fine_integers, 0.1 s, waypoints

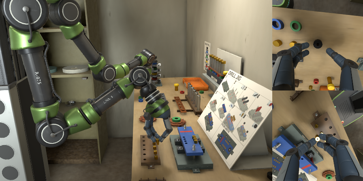R 463 -144 90, 0 0 -100, -86 50 0, 2, tips 0 -12 144, 12 11 147, -12 4 145. L 485 655 58, 1 0 -100, 4 100 0, 45, tips 0 32 145, 12 -31 147, -12 -31 147. Base. Camera 372 -987 531, 2 96 -29, 100 -3 -4
46256,-14360,8958,-15646,27232,27,231,0,-1156,14418,1151,1141,14659,-1152,428,14471,48484,65537,5766,564,31345,-18,4547,0,3202,14531,1151,-3060,14664,-1151,-3051,14658,0,0,0

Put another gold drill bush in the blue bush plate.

57073,-10638,10973,-15571,26955,-660,0,0,-774,14274,1151,535,14452,-1151,425,14463,48491,65536,5767,707,31341,-30,4600,0,3230,14535,1151,-3036,14660,-1152,-3032,14633,-9,14,-2
